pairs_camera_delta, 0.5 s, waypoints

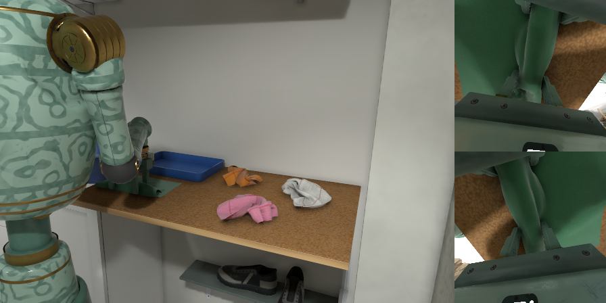R -306 130 1177, -2 97 25, 43 -22 87, 43. L -404 117 1222, -1 97 24, -44 22 -87, 47. Base. Camera 440, 1 -97 -25

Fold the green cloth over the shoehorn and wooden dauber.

R: position x=+0 y=+0 z=+1 rotation rx=+0.4 ry=+0.0 rz=+0.0 grip=-6 | L: position x=+0 y=+0 z=+0 grip=-7 | base forward=+0 left=+0 turn_left=+0.0
